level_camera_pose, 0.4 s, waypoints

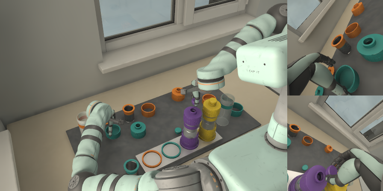R 173 634 711, 1 100 1, -1 -1 100, 24, tips 13 21 105, 17 57 105, 3 58 105. L -160 823 766, 1 100 0, -4 0 -100, 81, tips 13 8 104, 17 -87 105, 4 -87 106. Base. Camera 886, -2 65 76, 100 3 0
R543658428501600501499499600024t500500500i500500500m500500500 L460706442501600500496500400081t500500500i500500500m500500500 B500500500

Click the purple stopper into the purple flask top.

R542660426500600500495500600009t500509498i500495499m500497499
